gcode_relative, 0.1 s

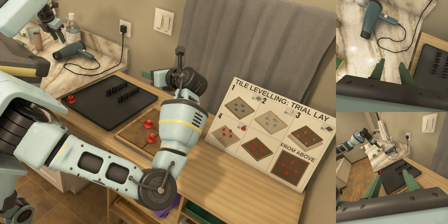R 520 -206 325, 23 92 -32, 97 -26 -4, 58. L 539 446 217, 41 11 -90, 26 -97 0, 40. Base. Camera -92 -742 752, 66 48 -59, 66 -74 13

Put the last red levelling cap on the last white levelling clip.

T1 G91 G1 X-5.6 Y26.7 Z-7.8 A-1.9 B0.3 C0.9 S55.1
